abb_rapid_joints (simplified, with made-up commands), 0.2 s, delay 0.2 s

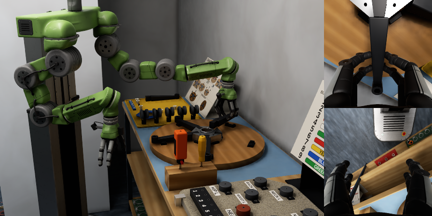R joints -5 -67 70 110 119 149 34, 266 -181 59, 0 0 -100, 0 100 0, 126, tips 18 -74 147, 18 74 147, -18 74 147, -18 -74 147. L joints 15 40 40 20 47 -126 8, 646 339 99, -1 -4 -100, -92 38 -1, 24, tips 19 20 146, 18 -20 146, -18 -19 146, -18 18 146. Torso joints 670. Base. Camera 966 -1565 782, -31 90 -32, 95 32 -1
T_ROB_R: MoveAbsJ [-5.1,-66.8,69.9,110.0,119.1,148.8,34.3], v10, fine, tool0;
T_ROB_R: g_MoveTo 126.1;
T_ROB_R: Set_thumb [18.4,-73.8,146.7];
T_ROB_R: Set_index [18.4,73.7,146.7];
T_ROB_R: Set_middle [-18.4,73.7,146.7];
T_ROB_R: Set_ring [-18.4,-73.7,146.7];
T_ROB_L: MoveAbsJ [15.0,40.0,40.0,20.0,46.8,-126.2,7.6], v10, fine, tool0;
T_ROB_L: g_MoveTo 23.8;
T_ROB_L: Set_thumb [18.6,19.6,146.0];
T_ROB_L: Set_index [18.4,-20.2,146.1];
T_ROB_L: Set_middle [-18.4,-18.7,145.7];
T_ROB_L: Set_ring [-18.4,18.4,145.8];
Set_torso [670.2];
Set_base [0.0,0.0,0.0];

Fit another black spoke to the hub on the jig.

T_ROB_L: MoveAbsJ [14.9,39.9,38.8,20.4,46.0,-124.7,6.7], v30, fine, tool0;
T_ROB_L: g_MoveTo 8.8;
T_ROB_L: Set_thumb [18.5,-10.8,130.4];
T_ROB_L: Set_index [18.4,22.0,120.6];
T_ROB_L: Set_middle [-18.4,22.2,121.3];
T_ROB_L: Set_ring [-18.4,-21.3,121.9];
